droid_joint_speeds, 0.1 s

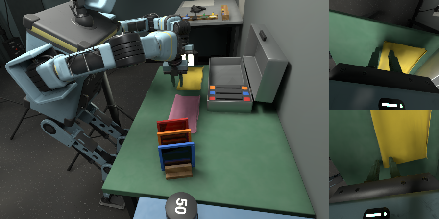R joints 135 3 -110 87 -73 64 -11, 488 74 24, 3 15 -99, 100 0 3, 25. L joints 109 59 -78 110 90 -88 -41, 492 279 22, 3 -13 -99, 100 -2 3, 25. Torso joints 365. Base. Camera 657 -838 542, -21 78 -58, 98 20 -9

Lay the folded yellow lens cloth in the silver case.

[-0.06, -0.02, -0.03, -0.02, -0.04, -0.04, 0.00, 0.77, -0.07, -0.01, -0.02, -0.03, -0.05, 0.06, -0.02, 0.77, 0.000, 0.000, 0.000, 0.00]
